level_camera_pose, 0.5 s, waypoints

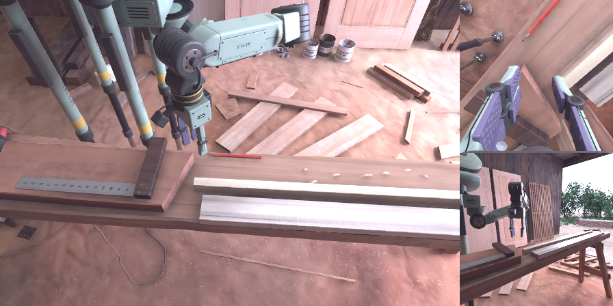R -84 536 453, 2 100 0, 62 -1 -78, 39. Camera 646, 0 79 62, 100 0 0
R479634363502600500562499422039

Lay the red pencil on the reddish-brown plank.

R499637371501600500511500401028
